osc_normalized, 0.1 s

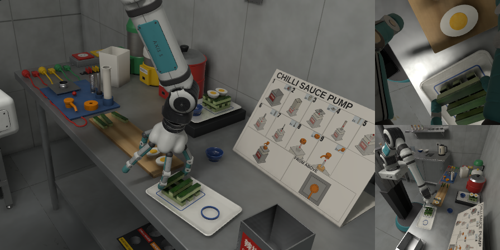R 510 -146 63, -1 31 -95, 3 -95 -31, 134, tips 0 -75 148, 98 -32 141, 46 59 147, -46 59 147, -97 -32 141. Camera -75 -787 672, 64 60 -48, 70 -71 5

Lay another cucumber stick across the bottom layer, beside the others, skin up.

[0.000, -0.002, -0.005, 0.000, 0.000, 0.000, -0.65, 0.000, 0.000, 0.000, 0.000, 0.000, 0.000, 0.000, 0.000, 0.000, 0.000, 0.000, 0.000, 0.000, 0.000, 0.000]
